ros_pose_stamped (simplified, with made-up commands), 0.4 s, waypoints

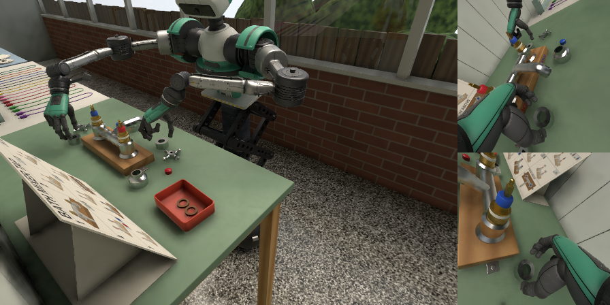R 681 -189 898, -1 0 -100, 70 71 -1, 56, tips 15 11 125, 24 82 125, 7 83 125, -10 40 66, -21 39 59. L 494 97 898, 0 0 -100, -71 70 0, 56, tips 15 -12 124, 24 -82 125, 6 -82 125, -10 -40 66, -22 -39 59. Base. Camera 943 839 1380, -61 -56 -56, -66 75 -4
right_pose: {position: {x: 0.6809, y: -0.1893, z: 0.8976}, orientation: {x: -0.379, y: -0.926, z: 0.001, w: 0.004}}
right_gripper: {position: 0.0564}
right_thumb: {thumb_x: 0.0152, thumb_y: 0.0109, thumb_z: 0.1247}
right_index: {index_x: 0.0242, index_y: 0.0821, index_z: 0.1249}
right_middle: {middle_x: 0.0068, middle_y: 0.0825, middle_z: 0.1251}
right_ring: {ring_x: -0.0095, ring_y: 0.0401, ring_z: 0.0658}
right_little: {little_x: -0.0215, little_y: 0.0394, little_z: 0.0594}
left_pose: {position: {x: 0.4935, y: 0.0973, z: 0.8982}, orientation: {x: 0.386, y: -0.922, z: -0.001, w: 0.001}}
left_gripper: {position: 0.0556}
left_thumb: {thumb_x: 0.0149, thumb_y: -0.0115, thumb_z: 0.1239}
left_index: {index_x: 0.0241, index_y: -0.0820, index_z: 0.1253}
left_middle: {middle_x: 0.0058, middle_y: -0.0823, middle_z: 0.1246}
left_ring: {ring_x: -0.0100, ring_y: -0.0403, ring_z: 0.0661}
left_little: {little_x: -0.0216, little_y: -0.0387, little_z: 0.0592}
base: {forward: 0.0000, left: 0.0000, turn_left: 0.000}

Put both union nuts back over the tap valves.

right_pose: {position: {x: 0.6812, y: -0.1896, z: 0.8674}, orientation: {x: -0.383, y: -0.924, z: 0.004, w: 0.001}}
right_gripper: {position: 0.0562}
right_thumb: {thumb_x: 0.0153, thumb_y: 0.0105, thumb_z: 0.1242}
right_index: {index_x: 0.0241, index_y: 0.0822, index_z: 0.1249}
right_middle: {middle_x: 0.0068, middle_y: 0.0826, middle_z: 0.1250}
right_ring: {ring_x: -0.0096, ring_y: 0.0401, ring_z: 0.0656}
right_little: {little_x: -0.0213, little_y: 0.0394, little_z: 0.0595}
left_pose: {position: {x: 0.4930, y: 0.0956, z: 0.8673}, orientation: {x: 0.382, y: -0.924, z: -0.001, w: -0.003}}
left_thumb: {thumb_x: 0.0149, thumb_y: -0.0116, thumb_z: 0.1239}
left_index: {index_x: 0.0241, index_y: -0.0822, index_z: 0.1253}
left_middle: {middle_x: 0.0058, middle_y: -0.0824, middle_z: 0.1246}
left_ring: {ring_x: -0.0100, ring_y: -0.0404, ring_z: 0.0656}
left_little: {little_x: -0.0214, little_y: -0.0387, little_z: 0.0592}
